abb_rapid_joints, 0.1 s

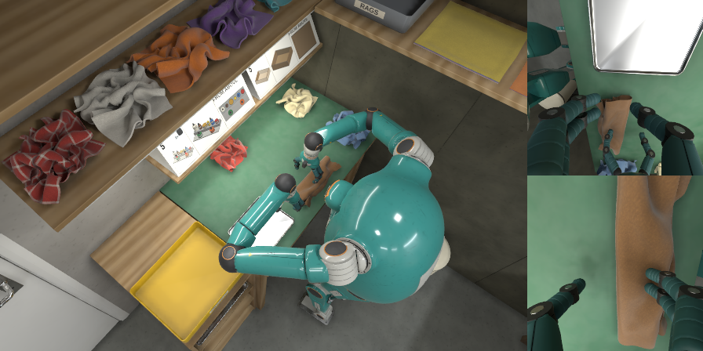R joints 52 48 -51 120 -116 100 73, 360 -151 33, 0 0 -100, -100 1 0, 83, tips 0 -51 146, 12 50 147, -12 50 147. L joints 69 46 -60 129 -105 85 92, 318 37 105, 0 -26 -97, 100 -1 0, 40, tips 0 29 146, 12 -28 147, -12 -28 147. Torso joints 477. Base. Camera 11 637 1422, 30 -41 -86, -79 -61 1
T_ROB_R: MoveAbsJ [52.4,47.7,-50.7,120.1,-115.7,100.0,73.1], vmax, fine, tool0;
T_ROB_R: g_MoveTo 83.3;
T_ROB_R: Set_thumb [0.0,-50.6,145.7];
T_ROB_R: Set_index [11.5,50.0,146.6];
T_ROB_R: Set_middle [-11.5,49.6,146.6];
T_ROB_L: MoveAbsJ [69.1,45.9,-60.1,128.5,-104.6,84.8,91.6], vmax, fine, tool0;
T_ROB_L: g_MoveTo 40.4;
T_ROB_L: Set_thumb [0.0,29.3,146.0];
T_ROB_L: Set_index [11.5,-28.2,147.1];
T_ROB_L: Set_middle [-11.5,-28.0,147.1];
Set_torso [477.4];
Set_base [0.0,0.0,0.0];

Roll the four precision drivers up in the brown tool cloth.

T_ROB_R: MoveAbsJ [51.9,47.9,-50.9,121.5,-116.2,100.1,74.1], vmax, fine, tool0;
T_ROB_R: g_MoveTo 83.9;
T_ROB_R: Set_thumb [0.0,-50.9,145.7];
T_ROB_R: Set_index [11.5,49.9,146.6];
T_ROB_R: Set_middle [-11.5,50.5,146.7];
T_ROB_L: MoveAbsJ [69.1,45.9,-60.0,128.5,-104.6,84.9,91.6], vmax, fine, tool0;
T_ROB_L: Set_thumb [0.0,28.9,145.9];
T_ROB_L: Set_index [11.5,-27.9,147.0];
T_ROB_L: Set_middle [-11.5,-27.6,147.0];
Set_base [-0.1,0.1,0.0];
